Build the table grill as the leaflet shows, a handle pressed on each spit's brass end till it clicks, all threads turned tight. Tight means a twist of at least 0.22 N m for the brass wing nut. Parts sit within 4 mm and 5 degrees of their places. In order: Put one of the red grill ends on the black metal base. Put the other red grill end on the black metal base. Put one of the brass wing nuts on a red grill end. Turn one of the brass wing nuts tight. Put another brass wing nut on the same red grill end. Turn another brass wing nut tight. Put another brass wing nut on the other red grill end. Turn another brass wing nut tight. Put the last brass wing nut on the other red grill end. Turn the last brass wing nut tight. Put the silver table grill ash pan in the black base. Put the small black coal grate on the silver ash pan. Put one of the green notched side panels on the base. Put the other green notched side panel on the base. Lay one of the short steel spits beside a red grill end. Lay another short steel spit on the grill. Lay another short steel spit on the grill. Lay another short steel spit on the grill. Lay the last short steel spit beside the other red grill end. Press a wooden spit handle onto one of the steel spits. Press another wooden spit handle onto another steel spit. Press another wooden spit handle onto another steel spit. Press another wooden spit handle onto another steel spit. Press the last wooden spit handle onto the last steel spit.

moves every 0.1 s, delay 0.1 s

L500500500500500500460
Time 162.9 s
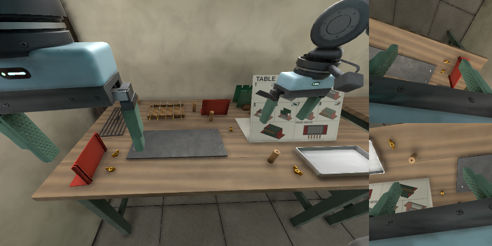C538 R571555323501600500401501486110e618495262 L468536279501600500401500485110e395501262 E492539

L494504504500500500460
L484511512500500500460
L473519520500501500460
L464525527500501500464
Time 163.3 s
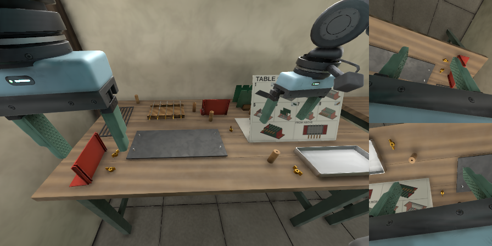C538 R571555323500600500401500486110e618495262 L462540284501600500401501486061e390506261 E492539

L458528531e474526492
L456529532500501501500e476525491
L456529532e479524491
L456530533500501500500e482522491
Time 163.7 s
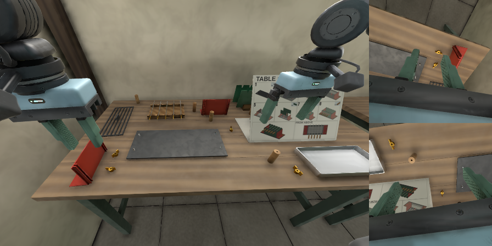C538 R571555323500600500401500486110e618495262 L443553298500600499401500487040e380517258 E492539

L456530533500501500500e485523493
L456530533e488522495
L458529532501501501500e492518497
L460527530501501501500e494513497
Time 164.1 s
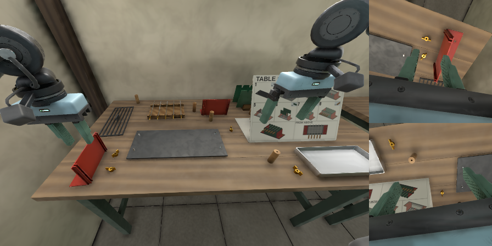C538 R571555323500600500401500486110e618495262 L425566312501600499401500488040e374527255 E492539

L467523525e497511500
L475516518
L486509511501501500500
hold
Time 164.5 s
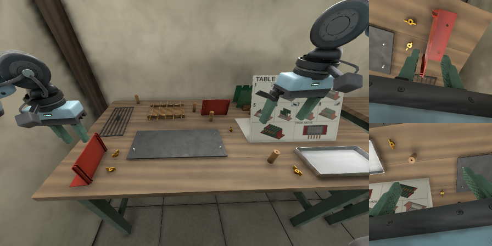C538 R571555323500600500401500486110e618495262 L413574321500600500401500490040e373531255 E492539

L500500501
hold
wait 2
R500500500500500500460
R500500500500500500460
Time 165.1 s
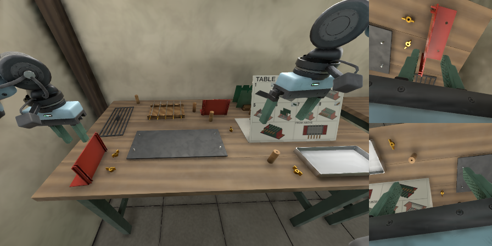C538 R571555323500600500401500486110e618495263 L413574321500600500401500490040e373531255 E492539

R500500500500500500460
R500500500500500500461
hold
hold
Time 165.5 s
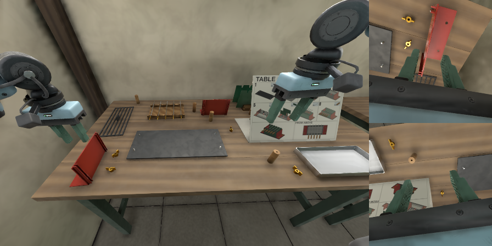C538 R571555323500600500401500486053e618495263 L413574321500600500401500490040e373531255 E492539

hold
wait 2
R501500500
R503499500500501500500
R506497499501503500500
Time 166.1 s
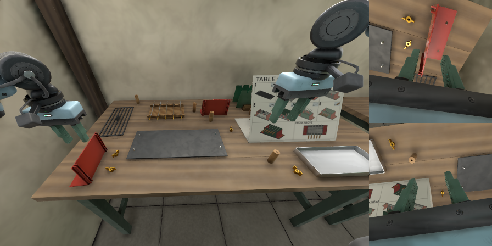C538 R572555323500600500401500487050e618495262 L413574321500600500401500490040e373531255 E492539

R508496499501504501500
R511496498501504501500
R514495498501505501500
R516495497501507501500e508502488
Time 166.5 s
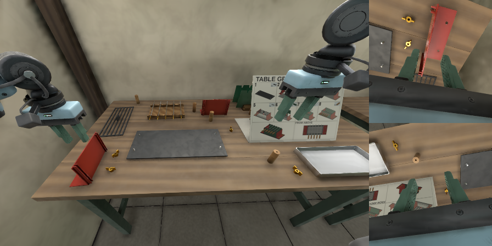C538 R576553322499600502400499494050e622496259 L413574321500600500401500490040e373531255 E492539

R517494496502508501500e508501485
R519494495502509501500e511504484
R521494495502509502500e513506484
R522494494502510503500e514508483
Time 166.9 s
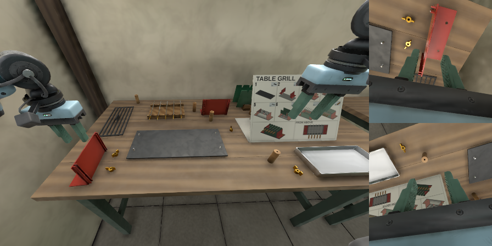C538 R585550320497600505400497506050e626498252 L413573321500600500401500490040e373531255 E492539

R522495493501511504500e514509482
R522497492501511504500e514511482
R522498491501511504500e515515482
R521500490501511505500e515517482
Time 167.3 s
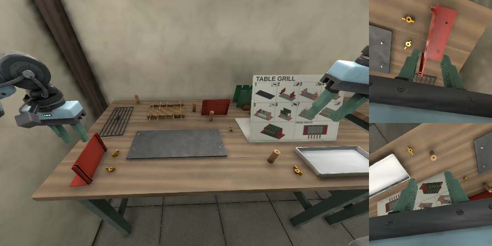C538 R594549317492599508403490523050e633503244 L413573321500600500401500490040e373531255 E492539

R520502490501511506500e515519483
R517503491500510506500
R514505491499510507500
R512507492499510507500
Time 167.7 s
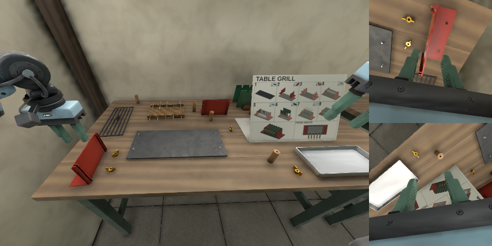C538 R601550313483598510409481538050e639513238 L413573321500600500401500490040e373531255 E492539

R508508493499509507500e511526491
R504509494499507508500e509525494
R500510496499506508500e508528499
R497510498498506508500e507530502
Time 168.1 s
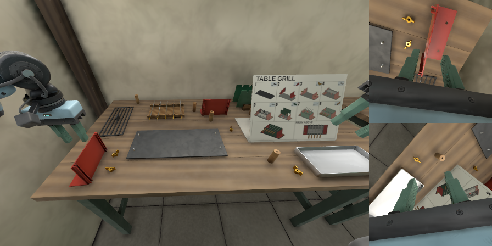C538 R603554310473596511417471548050e644525235 L413573321500600500401500490040e373531255 E492539

R493510499498505508500e505531506
R489509501498503507500e503529510
R486509502498501506500e501525514
R484508503498499505500
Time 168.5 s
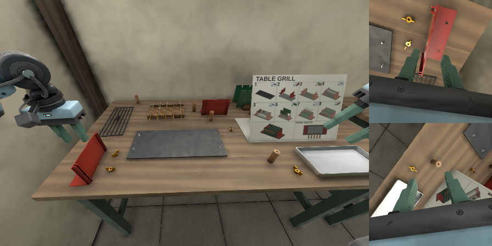C538 R599558311463593510423464553050e645537239 L413573321500600500401500490040e373531255 E492539

R483507505498496504500
R484508506499494502500e496519520 Le501500500
R485508507500492501500e496511518
R485506506501489499500e495507519
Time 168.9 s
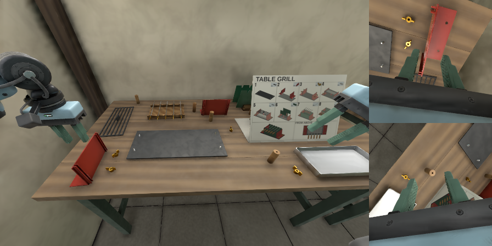C538 R592562313459591506421462547050e643546247 L413574321500600501401500490040e373532255 E492539

R484506506501488498500e493506522
R484504507501489498500e493503520
R484503507501489497500e493500519
R484501507501488496500e492497520
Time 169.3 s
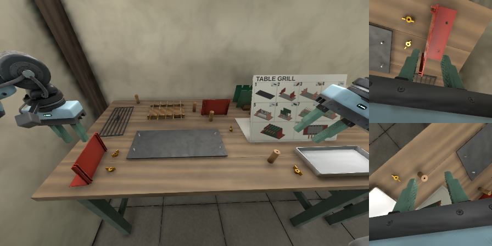C538 R585563316462593500412464532050e640547256 L413573321500600500401500490040e373531255 E492539

R484499506502489495500e491495520
R485499506502489495500e491494519 Le500496500
R486498505502489494500e490492519
R488497505502490494500e491490516
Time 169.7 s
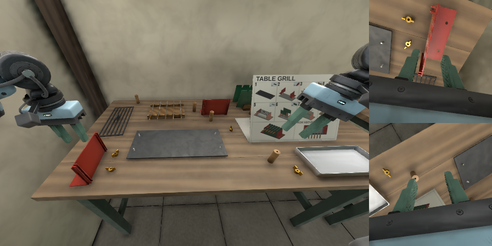C538 R578563319470595496405471515050e636544264 L413573321500600500401500490040e373530255 E492539

R489496505502491494500e491489515
R491495505502492493500e492488513
R492495504502492493500e492487512
R493494503502493493500e492486510 Le500498499
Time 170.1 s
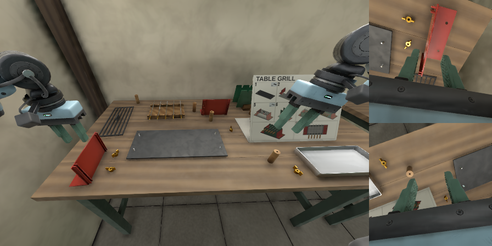C538 R574561321481598496402481502050e632539271 L413574321500600500401500490040e373531255 E492539

R494494504502494493500e492487509
R496494503502495494500e493488507
R497493503502495494500e494486505
R498494502502496494500e494488505
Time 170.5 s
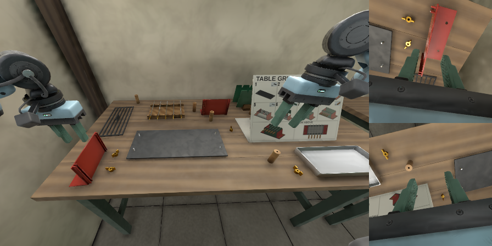C538 R572558322491600498401491493050e629533274 L413573321500600500401500490040e373530255 E492539

R498495502501496495500e495490504
R498496502501497496500e496492503
R499496502501498496500e496493503
R500497501501498497500e497492501
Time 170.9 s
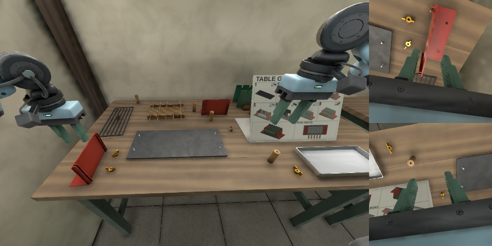C538 R571556323498600499401498488050e627529275 L413573321500600500401500490040e373530255 E492539

R500497500501498498500
R500498500
R500499500500500499500
hold
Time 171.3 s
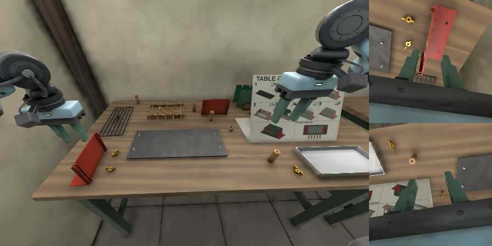C538 R571555323500600500401500487050e626527275 L413573321500600500401500490040e373530255 E492539

hold
R506488499508500501500
R513475497517499502500
R520462494524499504500
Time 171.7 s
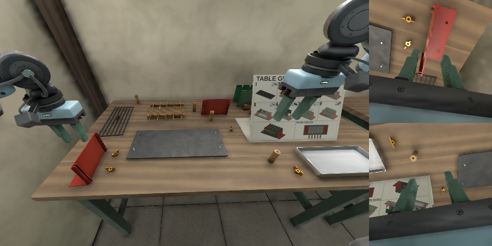C538 R574549322499599512401501486050e630527271 L413573321500600500401500490040e373530255 E492539

R523457493527499505500
R520462494524499504500
R513474496517500502500
R506486499509500501500
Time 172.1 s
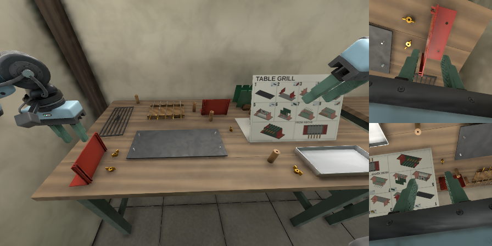C538 R582534320493589545401500485050e637529259 L413573321500600500401500490040e373530255 E492539

hold
hold
hold
E502502
E513512
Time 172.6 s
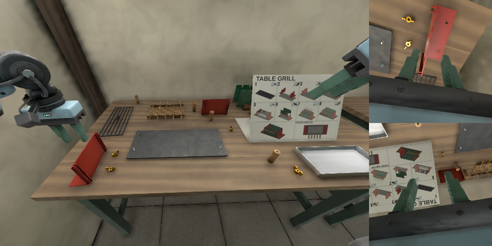C538 R583533320493588547401500485050e638529258 L413573321500600500401500490040e373530255 E492539

E529527
E537535
E529528
hold
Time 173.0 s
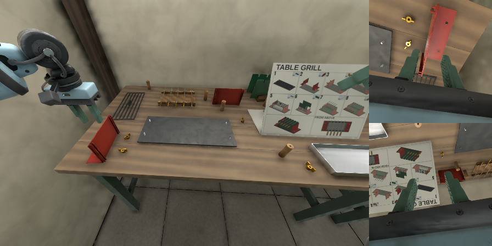C544 R592531311498588547400500496050e640527243 L424571331500600500400500501040e377528270 E498545

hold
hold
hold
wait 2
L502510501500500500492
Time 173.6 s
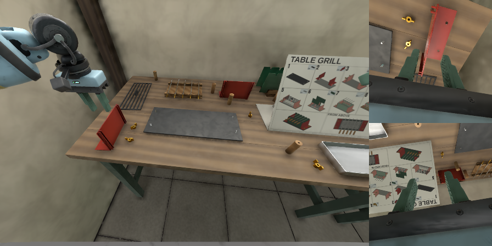C546 R595530308500588547400500500050e641527239 L428570334500600500400500504040e378527275 E500547

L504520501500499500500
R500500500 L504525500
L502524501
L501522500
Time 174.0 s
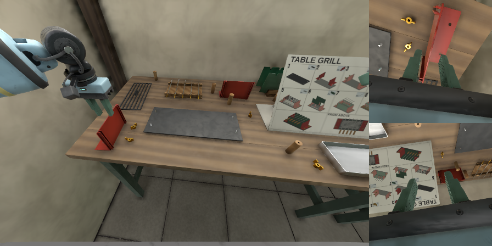C546 R595530308500588547400500500050e641527239 L429577334500600500400500503032e378530275 E500547

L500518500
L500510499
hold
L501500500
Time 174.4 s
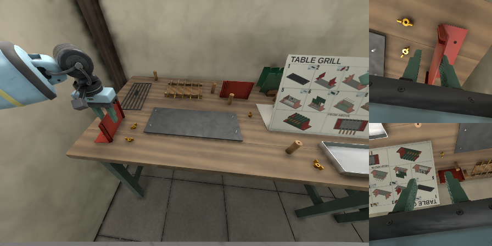C546 R595530308500588547400500500050e641527239 L429585334500600500400500503032e378533275 E500547

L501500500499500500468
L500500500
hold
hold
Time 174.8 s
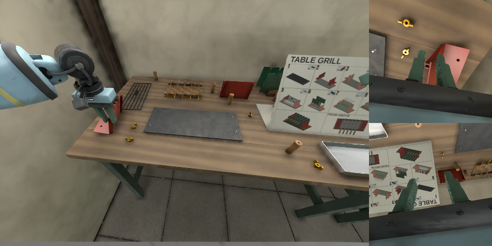C546 R595530308500588547400500500050e641527239 L429584334500600500400500503017e378533276 E500547

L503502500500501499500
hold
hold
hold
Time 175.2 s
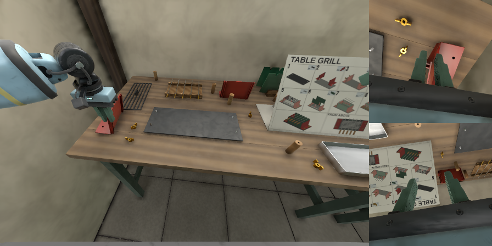C546 R595530308500588547400500500050e641527239 L428584334497600500400497502015e379533276 E500547

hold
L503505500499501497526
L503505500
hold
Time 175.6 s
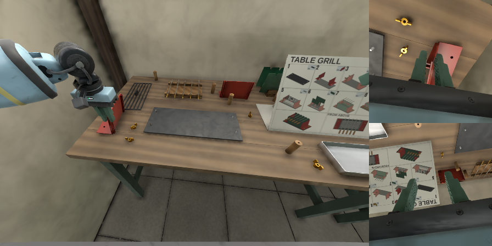C546 R595530308500588547400500500050e641527239 L429585334498600500400498503030e379533276 E500547

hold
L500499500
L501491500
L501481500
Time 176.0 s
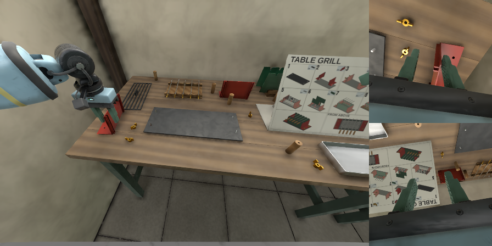C546 R595530308500588547400500500050e641527239 L429584334500600499400500503041e379533276 E500547

L501474500
L501472500
L500475500
L499481500
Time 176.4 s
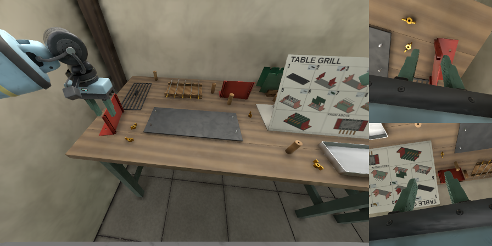C546 R595530308500588547400500500050e641527239 L429574334500600500400500503040e379529276 E500547

L500490500
L500497500
hold
hold
L496504511500498500492
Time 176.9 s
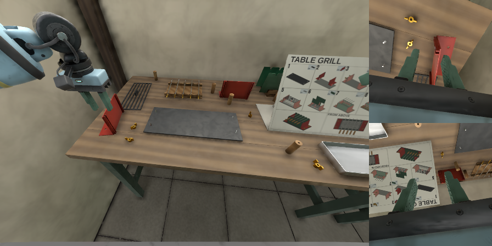C546 R595530308500588547400500500050e641527239 L429570334500600500400500503040e380528276 E500547

L491509523500496500500e509499508
L488514533500494500500
L486515538501493500500
L488514532501494500500
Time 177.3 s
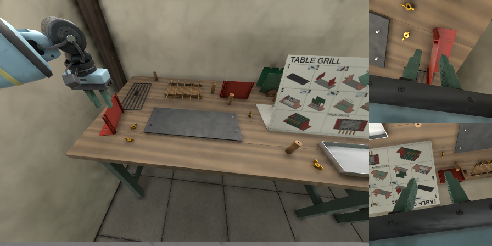C546 R595530308500588547400500500050e641527239 L425574345500600499400500497032e385529281 E500547

L491511523501495500500
L495512512
L498516504
L500517500
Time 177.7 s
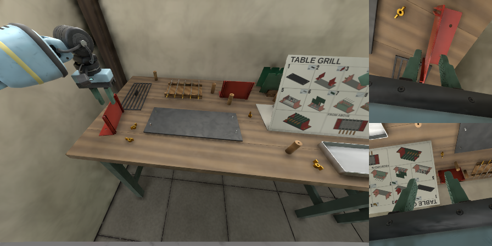C546 R595530308500588547400500500050e641527239 L422580354500600500400500491032e388532284 E500547

L500516500
L500509500
L500503500
hold
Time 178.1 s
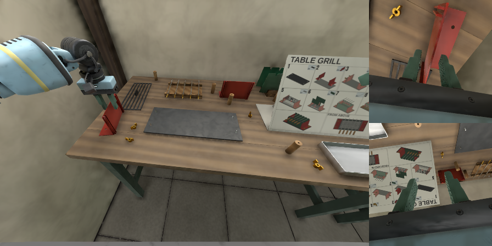C546 R595530308500588547400500500050e641527239 L422585354500600500400500491032e388534284 E500547

L500500500500500500468
hold
hold
hold
hold
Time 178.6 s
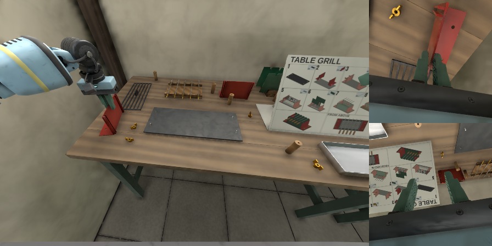C546 R595530308500588547400500500050e641527239 L422585354500600500400500491003e388534284 E500547

hold
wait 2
L500487500
L503474500
L517467499500502500500
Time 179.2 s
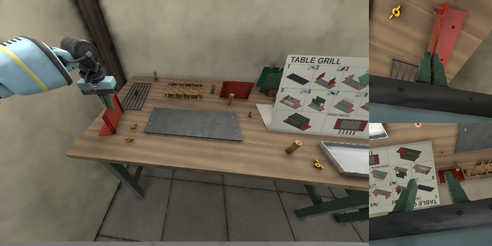C546 R595530308500588547400500500050e641527238 L422582353500600500400500491003e389532284 E500547

L533469497500503500500
L547476496501504500500
L556483495501505501500
L560491495500506501500e531490513
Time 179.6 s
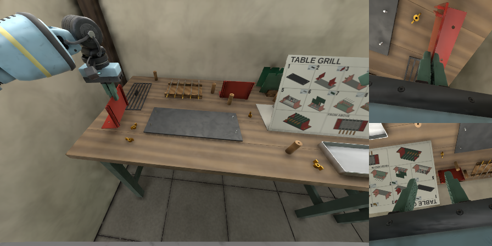C546 R595530308500588547400500500050e641527239 L438572352500600500400500496003e397527288 E500547

L561494495500506500500
L560499495500505500500
L560503495500505500500
L557508495500505500500
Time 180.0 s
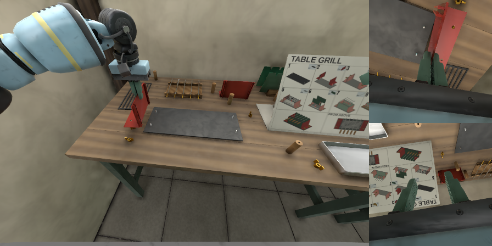C546 R595530308500588547400500500050e641526239 L464570350500600500400500504003e413525294 E500547

L551509495500505500500
L539508496500504500500
L526505497501503500500
L512502499
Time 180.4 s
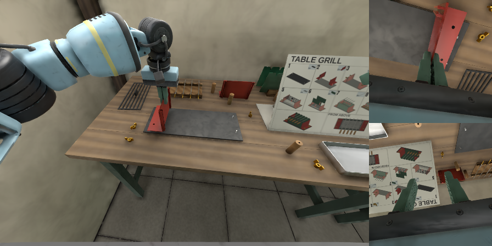C546 R595530308500588547400500500050e640526239 L484575348500600500401500510003e426527297 E500547

L503499499500500500500
L499498500
hold
L498498501
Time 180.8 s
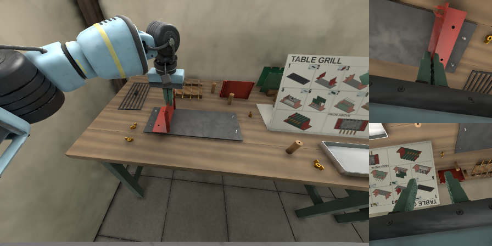C546 R595530308500588547400500500050e641526239 L486575347500600500401500511003e427528297 E500547

L489499507
L478500514
L474500516499500500500
L477500514
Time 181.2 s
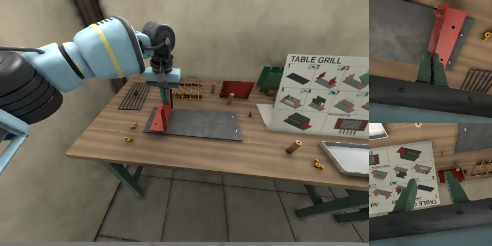C546 R595530308500588547400500500050e641526239 L479576352500600500401500511003e424529297 E500547

L487501507
L496502502
L500504500
L500505500
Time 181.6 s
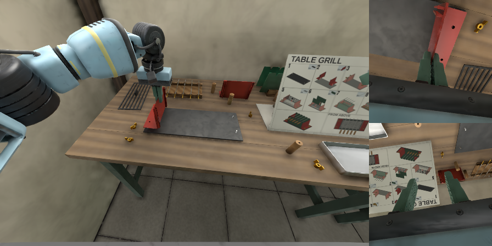C546 R595530308500588547400500500050e641526239 L475577355500600499401501511003e423530297 E500547

L500506499
L500505499
L500502500
hold
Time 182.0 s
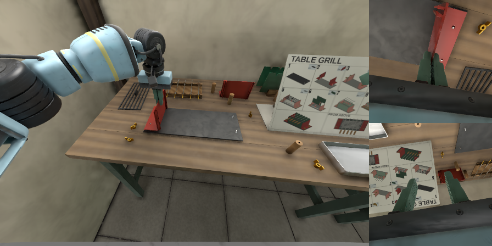C546 R595530308500588547400500500050e641526239 L475581354500600499401500511003e423531297 E500547

hold
hold
L500501499
L500506499500500500517
L500505500
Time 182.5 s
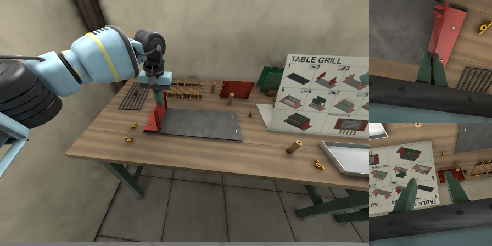C546 R595530308500588547400500500050e641526239 L475582355500600499401501511003e422532297 E500547

hold
hold
hold
L500501499
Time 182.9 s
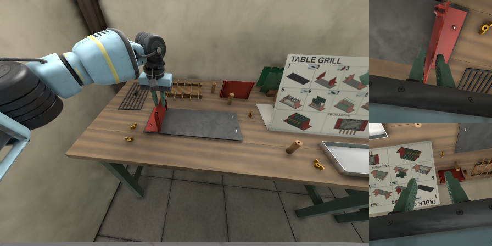C546 R595530308500588547400500500050e641526239 L475582355500600499401500511020e423532298 E500547

hold
hold
hold
L500490500
L500479500
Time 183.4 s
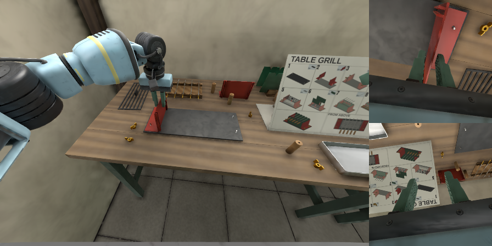C546 R595530308500588547400500500050e641526239 L475582354500600499401500511020e423531297 E500547

L500470500
L500468501
L500473501
L500481500
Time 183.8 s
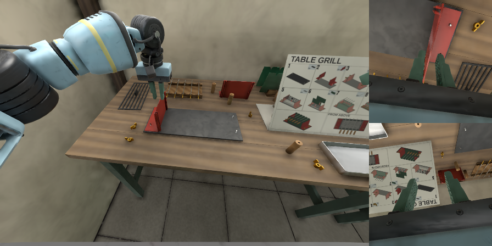C546 R595530308500588547400500500050e641526239 L475570355500600499401500511020e425525297 E500547

L500490500
L500496500
hold
hold
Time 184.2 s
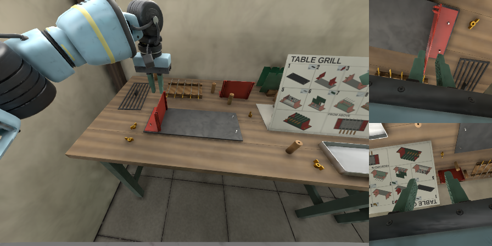C546 R595530308500588547400500500050e641526239 L475566355500600499401500511020e425524297 E500547

B503499497
B511494489
B523488478
B534482467
B544477457
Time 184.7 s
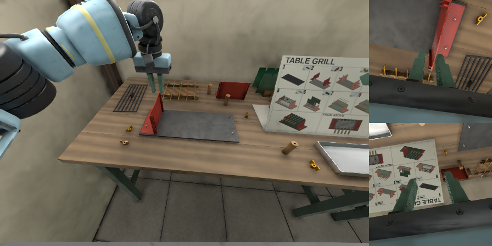C546 R595529308500588547400500500050e643527240 L475566355501600500401501511020e428524301 E500547

B551473450
B554471447
B555470446
B552471448
